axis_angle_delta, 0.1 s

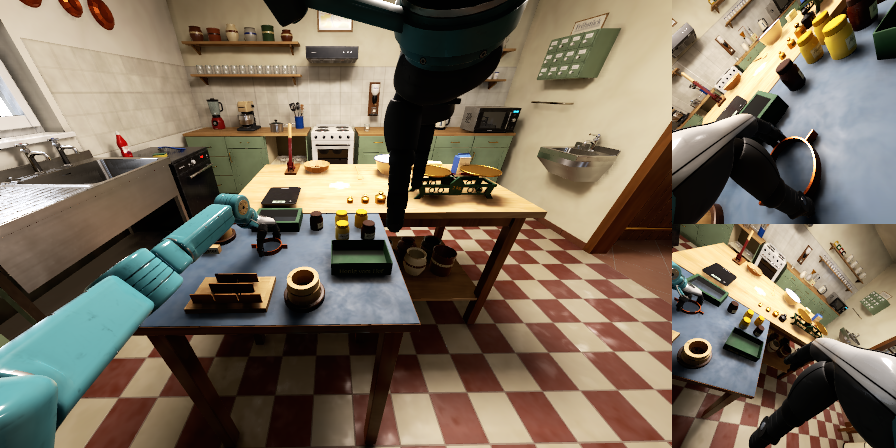R 407 47 376, 0 0 -100, 100 0 0, 96, tips 15 -12 123, 21 106 124, 4 106 125. L 674 480 15, 0 0 -100, -100 -8 0, 84, tips 15 3 124, 24 -97 126, 6 -96 126. Camera 165 33 474, 80 31 -51, 36 -93 0

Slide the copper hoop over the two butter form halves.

right position: 0.0 0.0 0.0
left position: 0.0 0.0 0.0; gripper: 6.6; thumb: 0.0 -1.6 0.1; index: 0.0 0.8 0.1; middle: 0.0 0.9 0.0
